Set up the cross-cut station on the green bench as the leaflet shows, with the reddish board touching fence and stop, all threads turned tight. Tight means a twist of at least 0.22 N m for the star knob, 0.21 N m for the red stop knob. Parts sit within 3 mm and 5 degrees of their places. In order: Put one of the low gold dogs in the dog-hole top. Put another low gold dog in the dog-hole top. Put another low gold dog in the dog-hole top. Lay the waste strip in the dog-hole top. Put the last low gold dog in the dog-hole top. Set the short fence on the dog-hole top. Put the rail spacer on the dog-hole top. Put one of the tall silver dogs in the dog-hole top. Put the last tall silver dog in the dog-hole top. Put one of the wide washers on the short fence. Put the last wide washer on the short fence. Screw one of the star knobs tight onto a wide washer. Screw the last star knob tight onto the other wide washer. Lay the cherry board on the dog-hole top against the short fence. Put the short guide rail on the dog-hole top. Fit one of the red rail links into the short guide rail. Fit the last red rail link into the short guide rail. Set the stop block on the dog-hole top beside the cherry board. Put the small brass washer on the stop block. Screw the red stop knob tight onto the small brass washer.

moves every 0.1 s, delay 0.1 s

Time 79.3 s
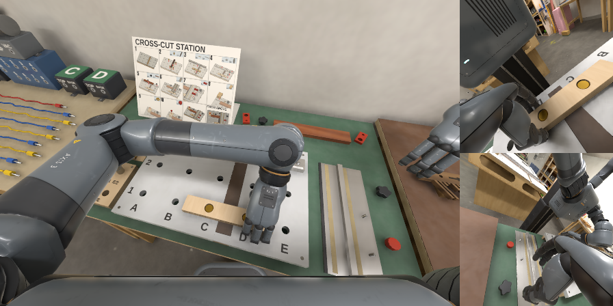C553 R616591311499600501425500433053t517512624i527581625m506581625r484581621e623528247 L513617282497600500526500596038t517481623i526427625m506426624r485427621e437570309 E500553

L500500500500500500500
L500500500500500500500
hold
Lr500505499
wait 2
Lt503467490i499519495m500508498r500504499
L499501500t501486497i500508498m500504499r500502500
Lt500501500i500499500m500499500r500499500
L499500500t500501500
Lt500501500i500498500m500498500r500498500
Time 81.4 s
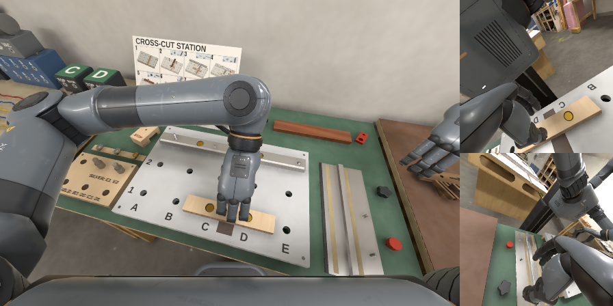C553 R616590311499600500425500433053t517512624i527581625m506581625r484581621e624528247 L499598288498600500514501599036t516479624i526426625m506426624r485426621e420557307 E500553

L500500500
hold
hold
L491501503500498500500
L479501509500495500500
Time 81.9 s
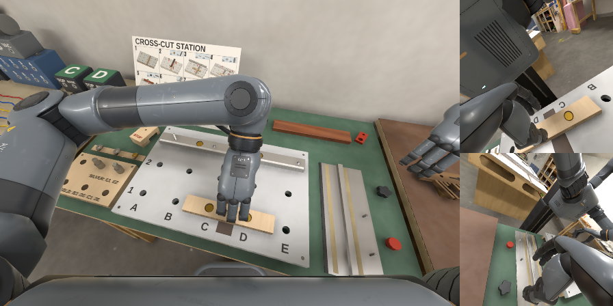C553 R616591311499600501425500433053t517512624i527581625m506581625r484581621e623528247 L498598288497600500514501599038t516480624i526426625m506426624r485426621e420557307 E500553

L464502515500491500500
L452503519500489500500
L446504521500488500500e451491468
L445504522500487500500
L446504522500487500500
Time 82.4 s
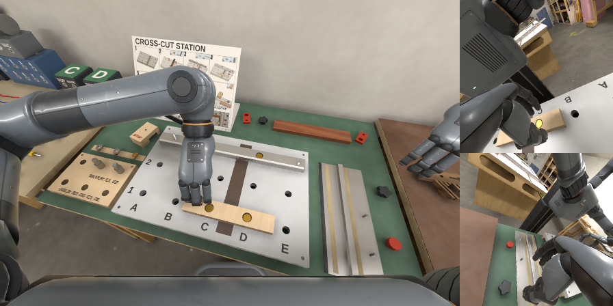C553 R616591311499600500425499433053t517512624i527581625m506581625r484581621e624528247 L475600298498600499495501600038t516480624i526426625m506426624r485426621e399555296 E500553

L446504522500487500500
L446504523500487501500
L446505523500487501500e479486469
L446506523500487500500e483485470
L446506522501487500500
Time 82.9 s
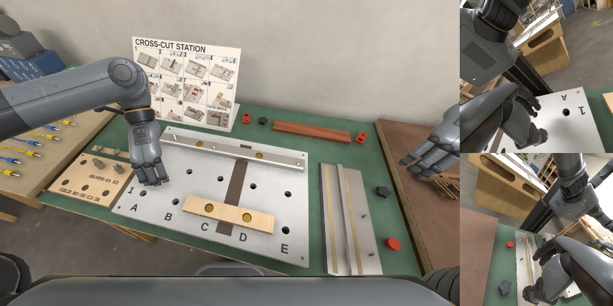C553 R616591311499600501425500433053t517512624i527581625m506581625r484581621e623528247 L445603310499600498470501595038t516480624i526426625m506426624r485426621e381549275 E500553

L446506522501487501500
L446506523500487501500
L448508522500488500500
L452509520500489500500
L465513514500491501500
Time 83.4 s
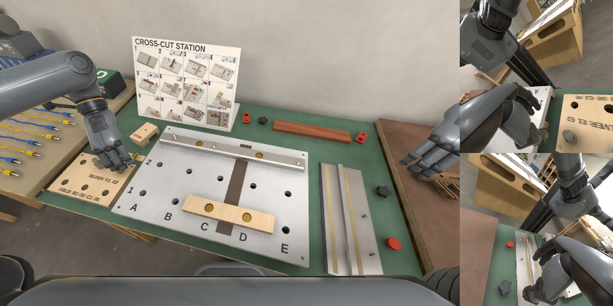C553 R616591311499600501425500433053t517512624i527581625m506581625r484581621e623528247 L415607322500600498448501585038t516480624i526426625m506426624r485426621e377545265 E500553

L480517508500495501500
L493513503
L499505501
hold
hold
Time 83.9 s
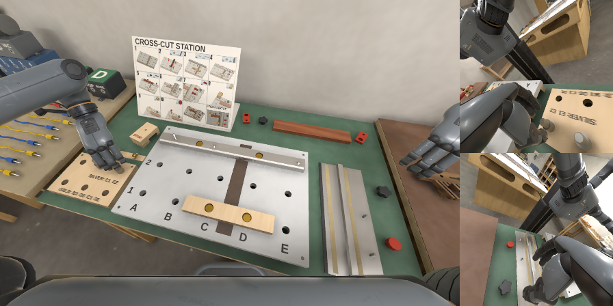C553 R616591311499600500425500433053t517512624i527581625m506581625r484581621e623528247 L407612325500600498442501582038t516480624i526426625m506426624r485426621e376548265 E500553

hold
L501507500501499500500
L503515499
L502519499
L500519500500500501500t500496500i500503500m500502500r500502500e501504504
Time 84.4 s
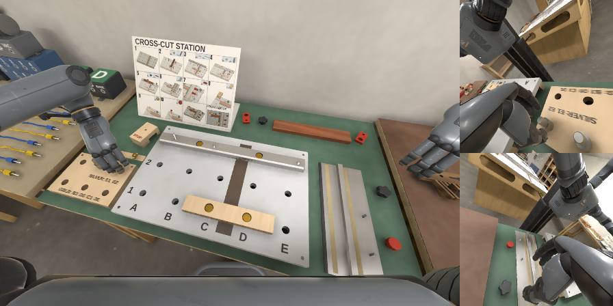C553 R616591311499600501425500433053t517512624i527581625m506581625r484581621e623528247 L408617325500600499441501581038t516480624i526426625m506426624r485426621e376549265 E500553

L500517500t500493500i500505500m500505500r500505500
L500513500i500505500
L500507499t500494500i500505500m500505500r500504500
L500503500t500495500i500505500m500505500r500504500
L500501500i500505500m500505500r500504500
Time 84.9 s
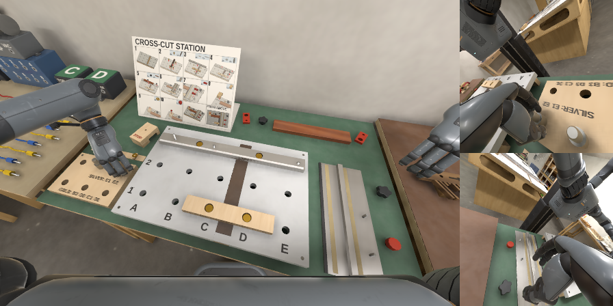C553 R616591311499600500425500433053t517512624i527581625m506581625r484581621e623528247 L408624325499600499441500581025t516473624i525432625m506432624r485431621e377551266 E500553

Lt500495500i499505500m500505500r500504500
Lt500495500i499506500m500505500r500504500
Lt501500500i500501500m500505500r500504500
Lm500502500r500504500
Lt501492497i500505498r501506500
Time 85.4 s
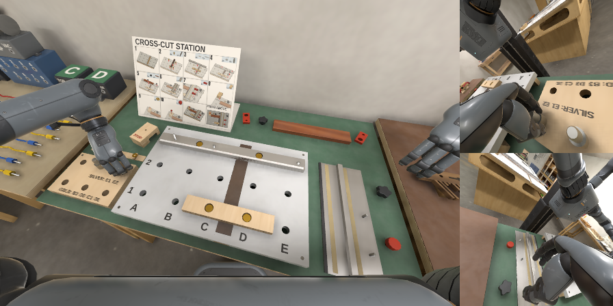C553 R616591311499600501425500433053t517512624i527581625m506581625r484581621e623528247 L408624325499600499441500581018t516471624i525436625m506438625r486437621e377551266 E500553

L500500500t501485496i499508498m500501499
hold
L500498500i499508498m500502499
L500494500i499509497m500503498
L500481500i499510497m500504498
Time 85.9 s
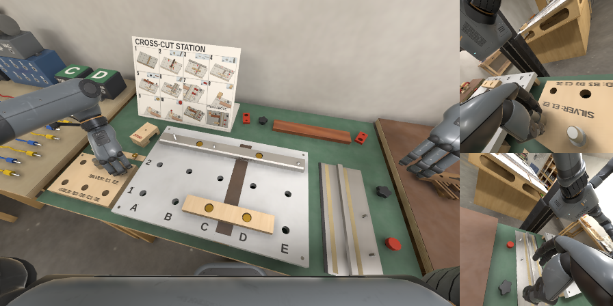C553 R616591311499600500425500433053t517512624i527581625m506581625r484581621e623528247 L408623325499600499441500581015t516468623i525435625m506437625r487443621e377551266 E500553

L503469498
L518464493500503500500t503488497
L535465487500506500500t503487496
L548474482500507500500t503486496i499510497
L556483479499508499500t503485496i499511497m500504499
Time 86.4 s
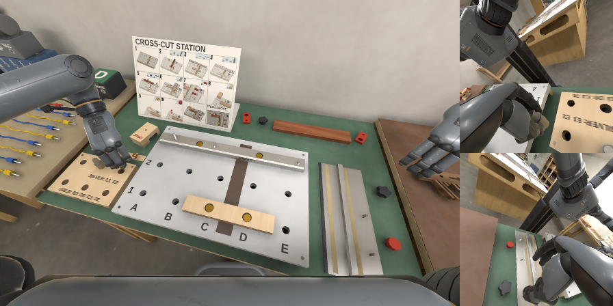C553 R616591311499600500425500433053t517512624i527581625m506581625r484581621e623528247 L419607321499600500446499584015t516468623i525436625m506438624r487443621e376546265 E500553

L558489478499509499500t503484495m500505498e506500514
L558492478500510499500
L558494478500510500500
L559494478499509500500
L559495478499509499500
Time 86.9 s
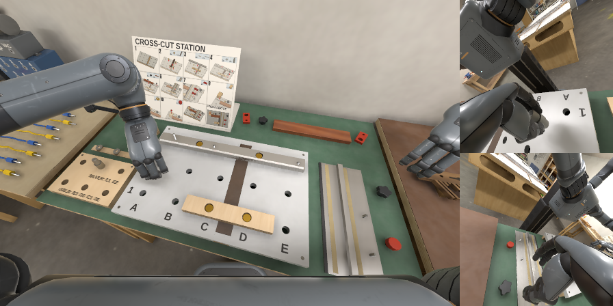C553 R616591311499600500425500433053t517512624i527581625m506581625r484581621e623528247 L451601309498600500462500593014t516468623i525436625m506438624r487443621e380547273 E500553

L558497478500509499500e526512535
L559497478500509499500e531511537
L559497478500509499500e539512538
L559499477499510499500e545513537
L559500478499510499500e552509535
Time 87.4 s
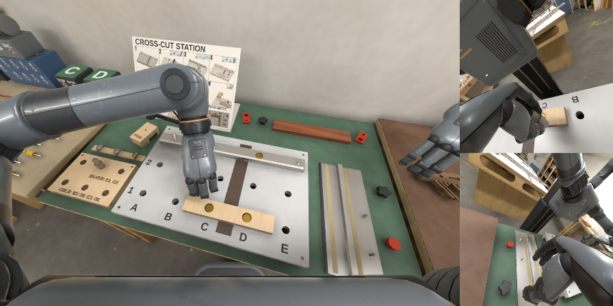C553 R616591311499600501425500433053t517512624i527581625m506581625r484581621e623528247 L483600297498600499479500598014t516468623i525436625m506438624r487443621e396554294 E500553

L559500478500509499500
L559501477500509499500
L559503478500509499500
L559505478500509499500
L556510479500508499500e562503506
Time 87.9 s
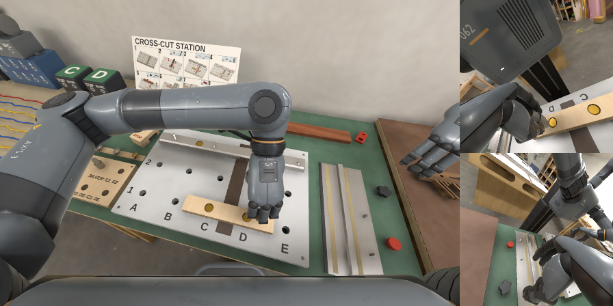C553 R616591311499600501425500433053t517512624i527581625m506581625r484581621e623528247 L515600285498600499498501600014t516468623i525436625m506438624r487443621e428558310 E500553

L550515481500508499500e554502501
L534520488500505499500
L517521495500502498500
L505514499500501498500
hold
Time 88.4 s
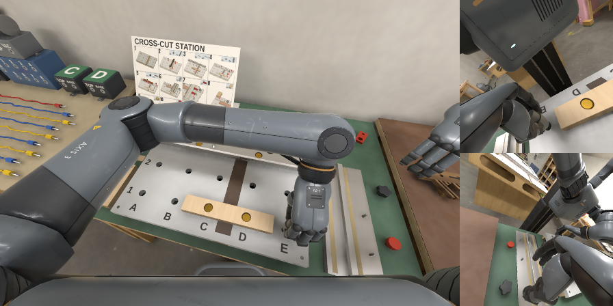C553 R616591311499600501425499433053t517512624i527581625m506581625r484581621e623528247 L534609277498600499508501600014t516468623i525436625m506438624r487443621e452561311 E500553

hold
Lt504485495i499512496
hold
hold
hold
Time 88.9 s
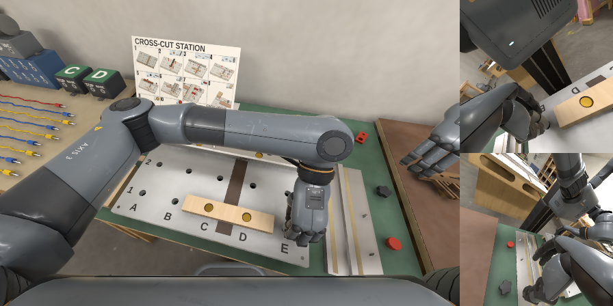C553 R616591311499600501425499433053t517512624i527581625m506581625r484581621e623528247 L534609278499600499508501600014t516468623i525436625m506438624r487443621e453562310 E500553

L501500500500500501500
L502501500499500503500
L502502501499500503500
L501504501
L500505500
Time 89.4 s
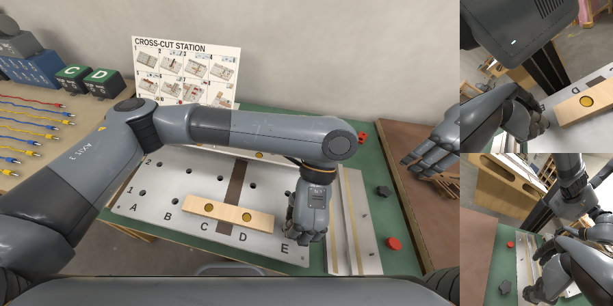C553 R616591311499600500425499433053t517512624i527581625m506581625r484581621e623528247 L534610278495600498508502600014t516468623i525436625m506438624r487443621e455562310 E500553

L500505499
L500505500
L500505500
L500505500
L500505500
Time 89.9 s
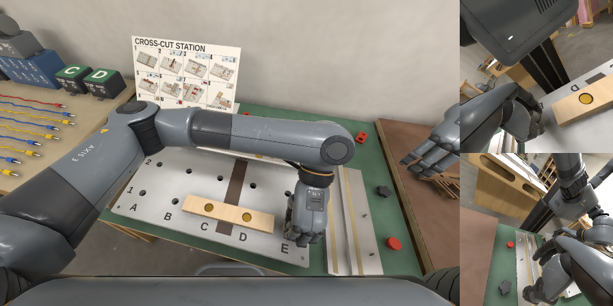C553 R616591311499600500425500433053t517512624i527581625m506581625r484581621e623528247 L535613278495600498508502600014t516468623i525436625m506438624r487443621e455563310 E500553

L500505501
L500505501
L500504500
hold
hold
